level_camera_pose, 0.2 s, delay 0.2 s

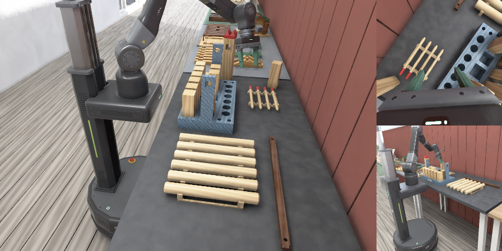R 286 445 1175, 14 93 -33, -87 -4 -49, 76. Base. Camera 1454, 1 56 83, 100 -1 0
R572611544514593467413496451076 B500500500

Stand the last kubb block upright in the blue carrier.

R591612561520595476430497429076
